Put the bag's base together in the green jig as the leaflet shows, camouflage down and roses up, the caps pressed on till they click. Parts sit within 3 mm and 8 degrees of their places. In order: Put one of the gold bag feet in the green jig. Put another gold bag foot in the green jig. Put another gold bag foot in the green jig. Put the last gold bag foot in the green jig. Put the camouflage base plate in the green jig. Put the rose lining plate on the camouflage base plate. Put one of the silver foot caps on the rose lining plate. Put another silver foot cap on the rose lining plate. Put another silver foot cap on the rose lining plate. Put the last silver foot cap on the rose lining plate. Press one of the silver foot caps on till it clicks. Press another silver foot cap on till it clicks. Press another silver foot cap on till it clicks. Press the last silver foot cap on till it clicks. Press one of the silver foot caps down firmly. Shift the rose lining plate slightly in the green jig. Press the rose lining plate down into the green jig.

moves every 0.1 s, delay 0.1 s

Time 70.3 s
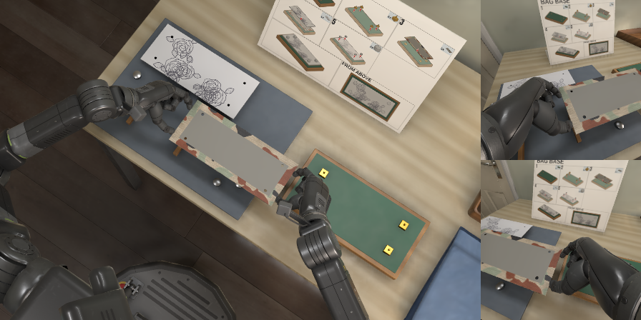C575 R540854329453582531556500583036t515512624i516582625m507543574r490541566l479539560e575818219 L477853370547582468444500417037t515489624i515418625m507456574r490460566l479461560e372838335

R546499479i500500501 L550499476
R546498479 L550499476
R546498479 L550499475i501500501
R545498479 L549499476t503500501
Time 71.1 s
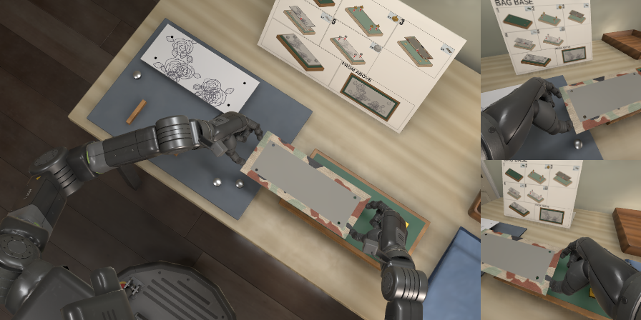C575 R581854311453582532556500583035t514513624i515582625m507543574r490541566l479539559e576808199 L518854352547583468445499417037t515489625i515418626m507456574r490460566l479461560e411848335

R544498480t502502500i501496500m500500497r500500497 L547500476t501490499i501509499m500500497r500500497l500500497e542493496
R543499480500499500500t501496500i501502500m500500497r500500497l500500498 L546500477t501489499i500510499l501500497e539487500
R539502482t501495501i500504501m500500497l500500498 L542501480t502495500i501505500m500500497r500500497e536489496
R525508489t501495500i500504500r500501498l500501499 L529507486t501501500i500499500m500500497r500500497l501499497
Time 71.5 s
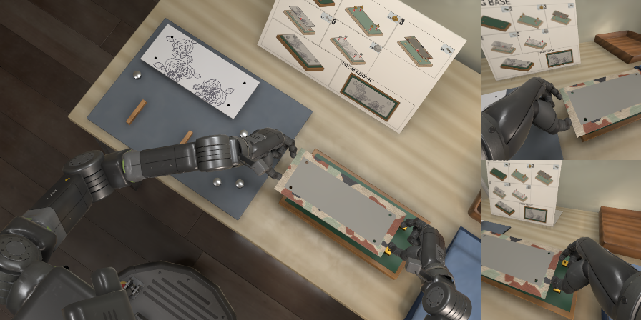C575 R601854302453582532556500583025t514519624i515575625m507543570r490540562l479539556e576807197 L538854343547583468445499417026t514482624i515425625m507456572r490460563l479461557e428846334

R511513495i500504500m499500500r500501500 L514513492t501504500i501496500m500500497
R501512499t501496500i500504500m500500502r500500501l500500501 L504514496t501505500i500495500m500500497r500499498l500499498
R498508500r500500502l500499502 L500509497m500500499r500499500l500499500
R497503501t502497501m500500502 L500503498t501504500i500497500m500500501r500499501l500500501
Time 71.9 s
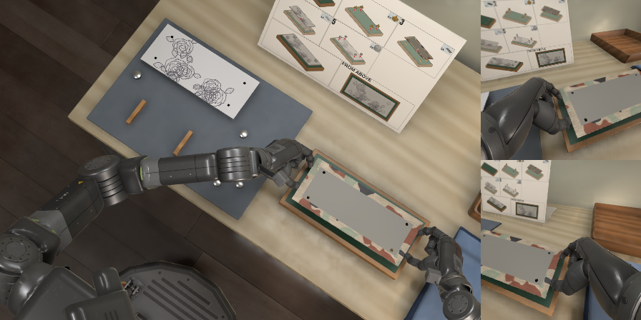C575 R609859299452582531555500583031t513515624i515578625m506543569r490541561l479540555e576810199 L546859339547583469445499417028t514483624i515423625m507456568r490460561l479460555e434846331

Rm500500502r500500502l500500502 Lm500500502r500500502l500501502
Lm500500503r500500502l500501502
Ri501502500 L500499498t501502501i500498501r500500502
Rm500500501r500500501 L500499499m500500502l500500502
R497498501499501500500 L501500501499502500500i501498500r499500502
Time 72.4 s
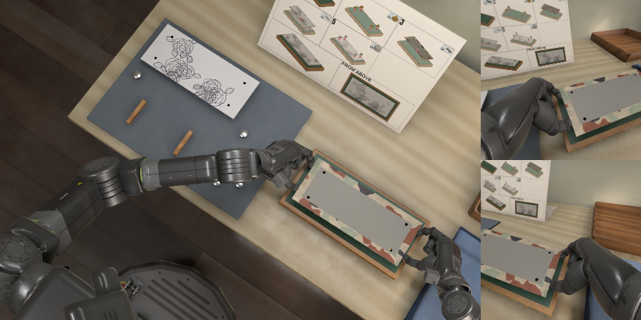C575 R609861299453582531555500583033t513514624i515580625m506543572r490541564l478540558e575811200 L546860339547583469445500416033t514486624i514420625m507456571r491459563l479461557e434846330

R497499501499502501500l501500501 L503501503498502499500
R497500501 L502501503498502499500m500500501
R497501501 L501501500t502501500
R497500501500500500500 L500501499
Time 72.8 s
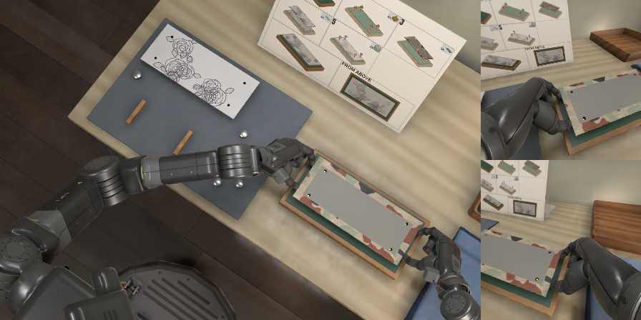C575 R609861299453582531557502582034t513513625i515580625m506543572r490541565l479540558e576810200 L547861340546582466443498418034t513486625i515419625m507456572r490460565l478461558e434846331

R497500501m500500501 L500501498500500500500
R497500501 L500500498
R497501501 L500500498
hold
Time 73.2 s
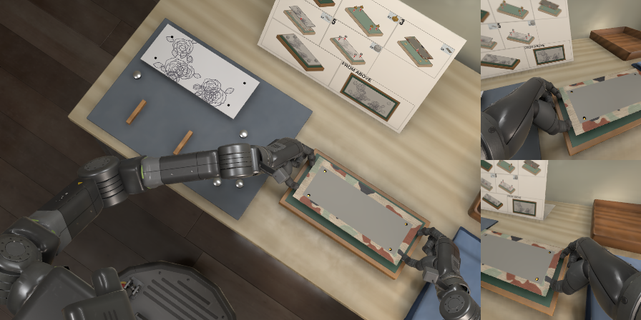C575 R609862299453582531557502582034t513513625i515581625m506543573r490541565l479540559e575811200 L547862340546582466443498418034t514487624i515419625m507456573r490460565l478461558e434846331

hold
hold
R497500501 L499501498
R496503501 L499503498
R496504501 L499503498499500500500
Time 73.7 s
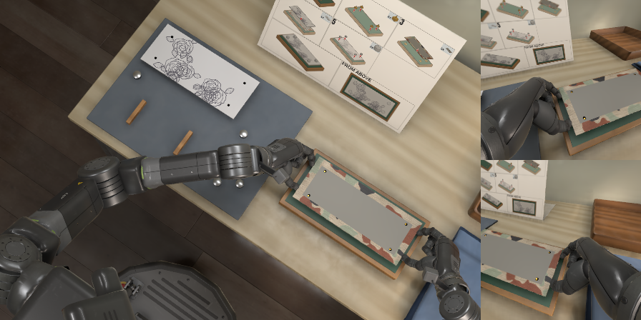C575 R609863299453582531557502582034t513513625i515581625m506543573r490541565l479540559e575811200 L547863340546582466443498418034t514487624i515419625m507456573r490460565l478461558e434846330

R497503501 L499503498
R500501499 L498502500
R502500498 L495500502
R503498497499500500500 L493498503t501501500
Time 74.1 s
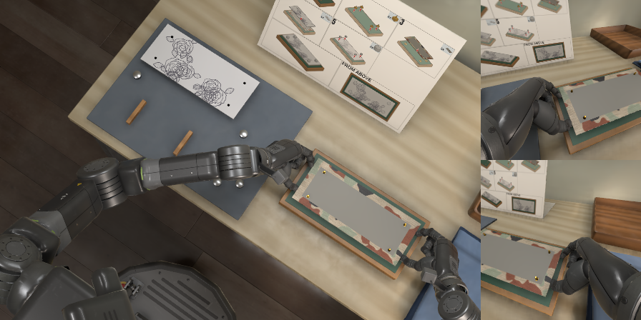C575 R609865299453582531557502582034t514513625i515581625m506543573r490541565l479540559e575812200 L546865340546582466443497418034t514487624i515419625m507456573r490460565l478461558e433847330

R504497496t500498500i499501501m500500501r500499501l500499501 L493498504t500502500i500499500m499500502r500500502l500500501
R503497497500500500500i500501500
Rt500499500r500500501 L497499501
hold
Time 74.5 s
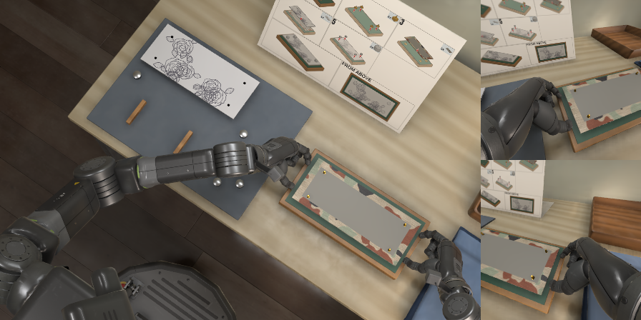C575 R611864297452582531557502582036t515512625i515582626m506543574r490540565l479539559e575812201 L544864342546582466443497418036t515488624i515418625m506456574r490460566l478461559e432847331

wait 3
R498498500
R497497500 L498499500
hold
R498498500
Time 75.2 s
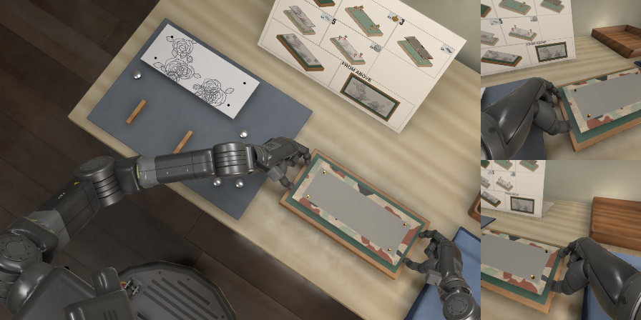C575 R611864298452582531557502582036t515511625i515582625m506543574r490540566l479539560e575812200 L544865342546582466443497418037t515489624i515418625m506456574r490460566l478461559e431847331

hold
hold
R499489501 L496489502
R496480503 L492481506
R485479513 L482480516
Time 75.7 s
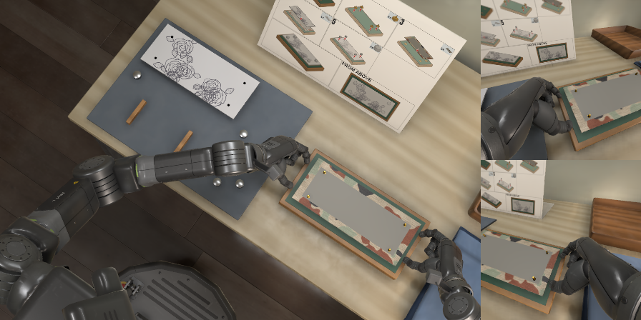C575 R610862298452582531557502582036t515511625i515582625m506543574r490540566l479539560e575811200 L543862342546582466443497418037t515489624i515418625m506456574r490460566l478461559e431847331

R472486524 L472486525e478492516
R464490533 L465489533
R461492536e503498515 L463491535
R460494537e503499519 L461493536501500499500
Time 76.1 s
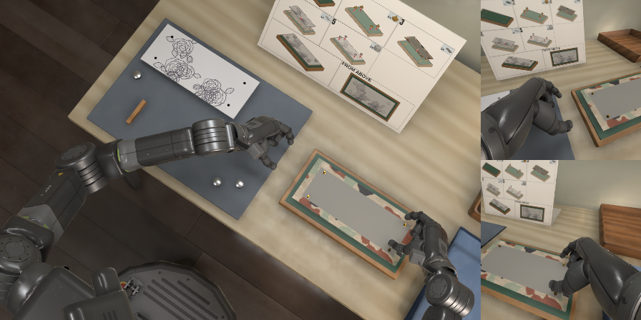C575 R599856309452582531557502582036t515511625i515582625m506543574r490540566l479539560e576810202 L532857353546582466443497418037t515489624i515418625m506456574r490460566l478461559e423844337

R461495536501499500500e502502522 L461495536
R460496536 L461495536
R460497536 L461497536
R460498536 L461498537
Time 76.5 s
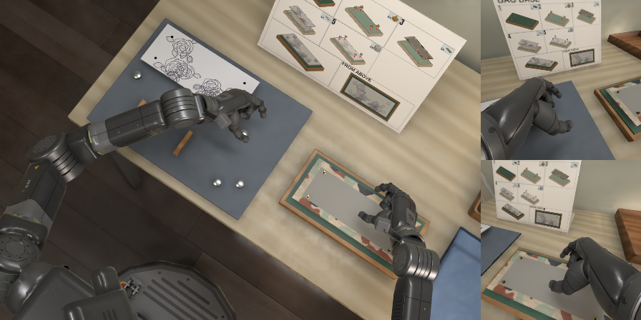C575 R583855324452582531556502583036t515511625i515582625m506543574r490540566l479539560e577810211 L516855369547582467443499418037t515489624i515418625m506456574r490460566l478461559e409841342

R460498536 L461499536
R460498536501500499500 L461499536
R461498536e494504534 L462498536
R461498535e493502536 L462498536
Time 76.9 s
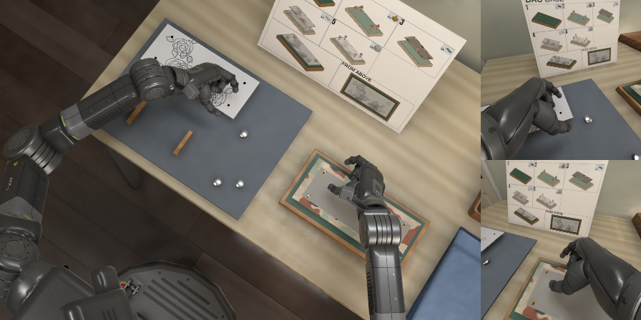C575 R566855340452582531556501583036t515511625i515582625m506543574r490540566l479539560e576813224 L499855385547582467443499418037t515489624i515418625m506456574r490460566l478461559e397837344

R460499536 L461498536
R460500536 L461499536501499500500
R461500536 L461499537
R461501535501500500500 L462501536
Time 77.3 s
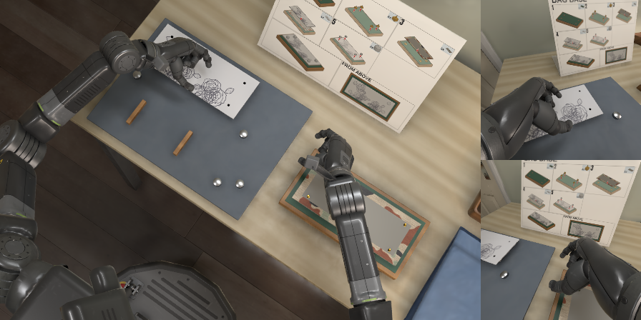C575 R549855356452582531556501583036t515511625i515582625m506543574r490540566l479539560e572815240 L483855400547582467444499417037t515489624i515418625m506456574r490460566l478461559e389833346

R461503535 L462503536
R462506535e476505539 L462507535
R462508534e473504538 L463508535
R463510534e469505537 L464510534501500499500
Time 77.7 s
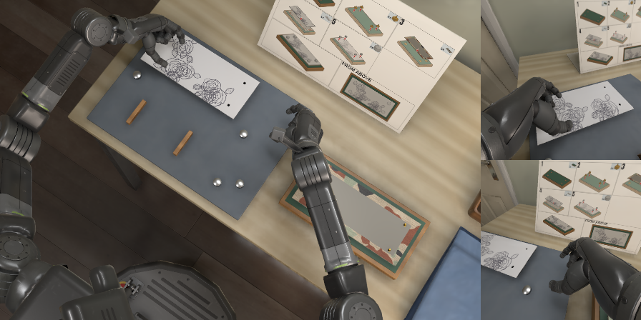C575 R533858371452582531556501583036t515511625i515582625m506543574r490540566l479539560e562818256 L467857416547582467444499417037t515489624i515418625m506456574r490460566l478461559e387829347

R464512532e467506535 L465511532
R470511527e470505529 L471511527
R478508519e476503521 L479507520
R489503509 L490503509
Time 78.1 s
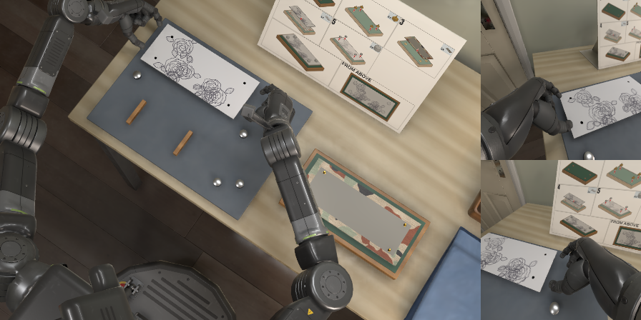C575 R519863385452582531556501583036t515511625i515582625m506543574r490540566l479539560e550820271 L453863430548581467444500417037t515489624i515418625m506456574r490460566l478461559e392825351

R497500502501500500500
hold
hold
hold
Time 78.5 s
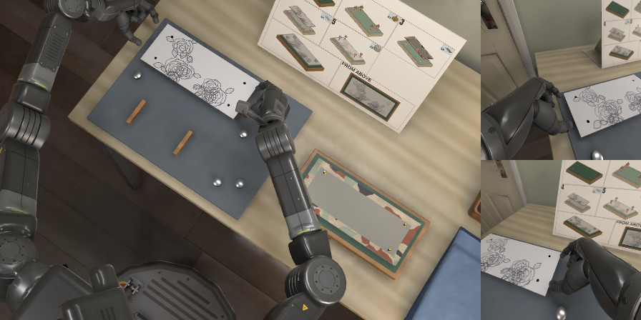C575 R517863386452582532556500583036t515511625i515582625m506543574r490540566l479539560e546820273 L452863431548582468444500417037t515489624i515418625m506456574r490460566l478461559e394822352

hold
R501499498 L500498498
L501498497
R501499498
hold
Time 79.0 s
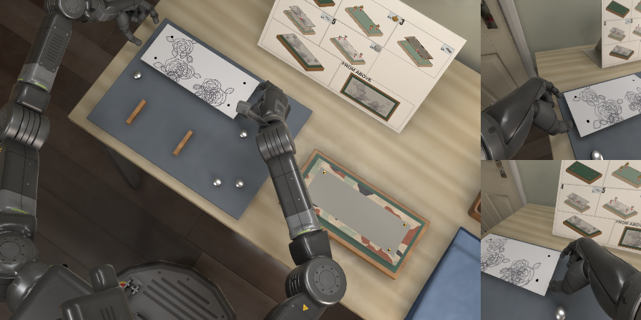C575 R518864386452582532556500583036t515511625i515582625m506543574r490540566l479539560e546820273 L452863431548582468444500417037t515489624i515418625m506456574r490460566l478461559e394823352

hold
R500507499 L502507496
R500514499 L503514494
R500515499500501500500 L503515494
R500509499 L503509496
